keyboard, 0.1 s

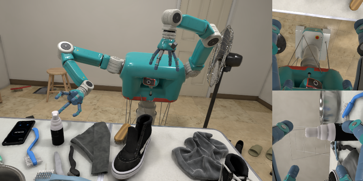R -288 385 671, -15 4 -99, 70 71 -8, 94, tips 0 -54 123, 54 0 123, 0 54 123, -54 0 123. L 149 186 785, -2 100 -2, -59 -3 -80, 126, tips 0 73 123, 72 0 123, 0 -72 124, -72 0 123. Camera 512, 3 38 92, 100 -9 0

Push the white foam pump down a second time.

R> r4 w2 x1
